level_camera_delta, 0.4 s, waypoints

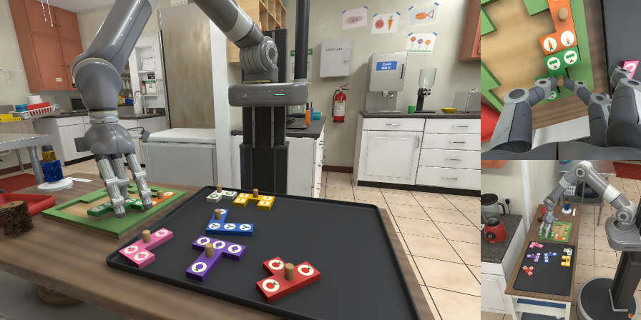R -306 228 554, 3 100 -3, 72 -5 -70, 8, tips 0 -18 175, 30 95 177, 0 13 178, -30 94 176. Base. Camera 292, -1 25 97, 100 3 0

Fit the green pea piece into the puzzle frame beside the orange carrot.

R501500498502504497492t500517492i500500500m500473486r500500500 B500500500
